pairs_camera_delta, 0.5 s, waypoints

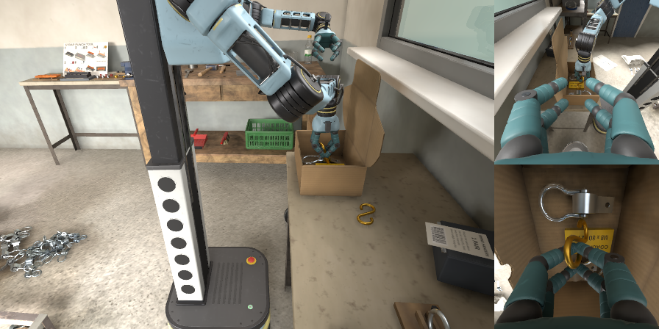R 260 -43 965, 8 87 48, 99 -3 -12, 0, tips 18 -5 130, 19 5 130, -19 6 130, -19 -5 130. L 302 -418 1078, -6 81 -58, -100 -1 9, 25, tips 18 21 132, 19 -21 131, -19 -20 131, -19 21 131. Base. Camera 1327, -4 -87 -49

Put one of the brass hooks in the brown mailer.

R: position x=-26 y=+37 z=+23 rotation rx=+1.2 ry=-7.8 rz=+13.6 thumb thumb_x=+0 thumb_y=-1 thumb_z=+0 index index_x=+0 index_y=-1 index_z=-1 middle middle_x=+0 middle_y=+0 middle_z=-1 ring ring_x=+0 ring_y=+0 ring_z=-1 | L: position x=+0 y=+0 z=+0 grip=-1 thumb thumb_x=+0 thumb_y=+0 thumb_z=+0 index index_x=+0 index_y=+0 index_z=+1 middle middle_x=+0 middle_y=+0 middle_z=+0 ring ring_x=+0 ring_y=+0 ring_z=+0 | base forward=+0 left=+0 turn_left=+0.0
